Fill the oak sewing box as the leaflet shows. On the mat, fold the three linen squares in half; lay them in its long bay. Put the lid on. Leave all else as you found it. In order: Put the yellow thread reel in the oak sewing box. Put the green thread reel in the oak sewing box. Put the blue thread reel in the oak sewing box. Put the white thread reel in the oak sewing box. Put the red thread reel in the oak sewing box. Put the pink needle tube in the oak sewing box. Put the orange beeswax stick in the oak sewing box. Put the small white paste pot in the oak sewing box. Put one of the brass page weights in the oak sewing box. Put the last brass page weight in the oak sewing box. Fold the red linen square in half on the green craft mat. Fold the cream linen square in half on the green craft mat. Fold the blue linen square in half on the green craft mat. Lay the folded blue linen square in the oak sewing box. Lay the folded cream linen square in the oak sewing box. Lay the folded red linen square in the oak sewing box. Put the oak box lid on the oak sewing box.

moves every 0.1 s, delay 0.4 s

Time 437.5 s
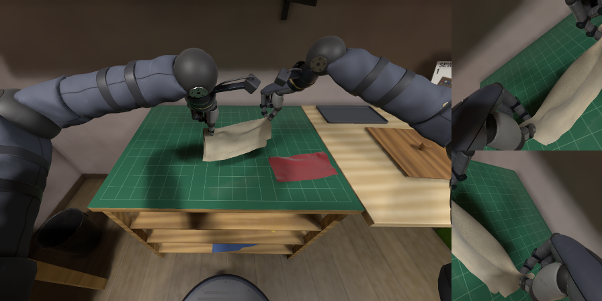C545 R534575365501600498444502583000t512540623i518553624m507545562r490543556l478542551e609546298 L488575346500600497508497400000t515458623i516444624m507455563r490457556l478458551e411540312 E500545

hold
B500500498
B500500493
B500500486
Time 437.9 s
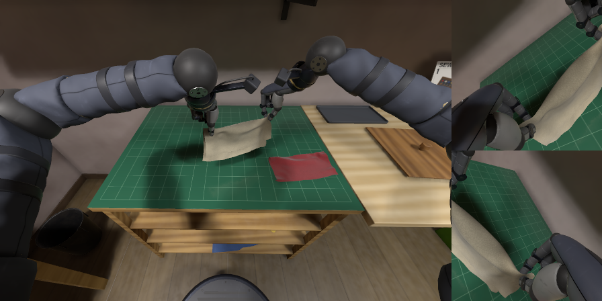C545 R534575365501600498444502583000t512540623i518553624m507545562r490543556l478542551e609546298 L488575346500600497508497400000t515458623i516444624m507455563r490457556l478458551e411540312 E500545

B500500479
L502500500 B500500472
R501500500 B500500466
B500500460
